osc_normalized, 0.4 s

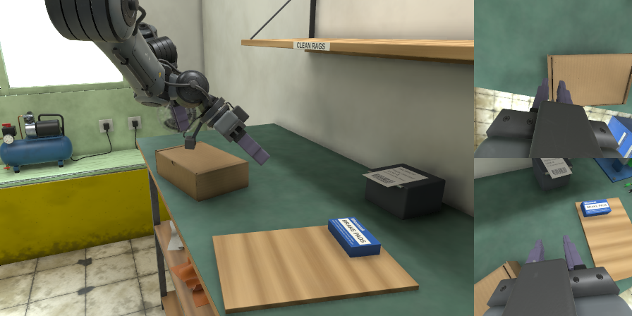R 300 -229 119, 55 -46 -70, -46 -86 20, 40. L 270 94 131, 22 -7 -97, -18 -98 3, 20. Base. Camera -169 -836 378, 53 79 -32, 83 -56 -1

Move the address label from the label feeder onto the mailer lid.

[0.194, -0.272, -0.018, -0.489, 0.048, 0.433, 0.14, -0.040, -0.059, 0.015, 0.038, 0.031, 0.249, 0.57, 0.000, 0.000, 0.000]
